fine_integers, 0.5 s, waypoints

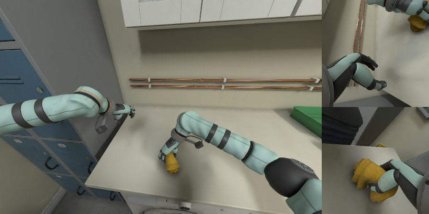R 441 75 22, 4 -6 -100, -56 82 -7, 20, tips 13 24 104, 17 57 105, 3 57 105. L 495 292 175, 31 30 -90, -79 61 -7, 44, tips 13 -11 104, 17 -68 105, 3 -68 105. Base. Head 15 24. Camera 167 25 481, 81 23 -54, 25 -97 -4
44082,7495,2168,-9185,29845,-1140,2028,1288,2407,10443,1748,5664,10548,304,5724,10519,49486,29169,17472,-12068,24245,1865,4404,1281,-1113,10439,1749,-6761,10537,310,-6793,10526,0,0,0,2602,4192

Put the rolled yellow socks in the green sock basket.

44070,7297,4155,-8772,29935,-930,651,1288,2573,10452,1748,5565,10548,304,5624,10519,49489,29165,17474,-12068,24245,1865,4417,1318,-1101,10438,1741,-6780,10527,314,-6802,10523,-8,-4,2,2603,4206
